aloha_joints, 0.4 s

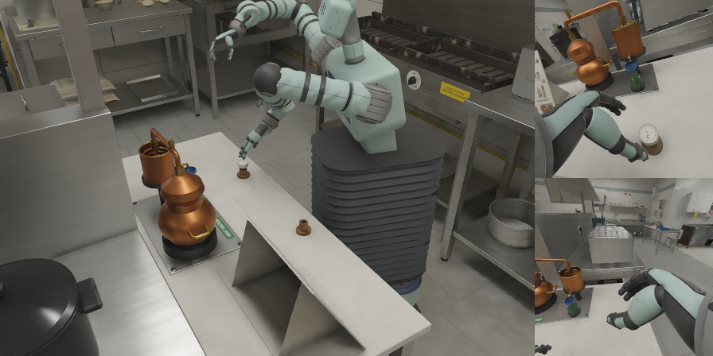R joints 137 106 -102 124 -92 51 -119, 500 -225 382, 11 66 -74, 99 -17 0, 34, tips 12 16 105, 18 62 105, 3 62 105. L joints 123 21 -107 117 -148 106 -29, 447 -20 113, 31 -26 -91, -65 -76 0, 70, tips 12 2 105, 18 -81 106, 3 -80 105. Torso joints 155. Base. Camera 596 1429 927, -12 -83 -54, -99 17 -3
[2.146, 0.366, -1.871, 2.042, -2.579, 1.848, -0.512, 0.87, 0.012, 0.002, 0.105, 0.018, -0.081, 0.106, 0.003, -0.080, 0.105, 2.384, 1.845, -1.773, 2.169, -1.613, 0.892, -2.078, 0.42, 0.012, 0.016, 0.105, 0.018, 0.062, 0.105, 0.003, 0.062, 0.105, 0.155, 0.000, 0.000, 0.000]

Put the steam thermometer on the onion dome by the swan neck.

[2.146, 0.370, -1.873, 2.045, -2.580, 1.847, -0.511, 0.86, 0.012, 0.001, 0.105, 0.018, -0.081, 0.106, 0.004, -0.080, 0.105, 2.382, 1.837, -1.772, 2.168, -1.618, 0.888, -2.068, 0.42, 0.012, 0.016, 0.105, 0.018, 0.063, 0.105, 0.003, 0.062, 0.105, 0.155, 0.000, 0.000, 0.000]
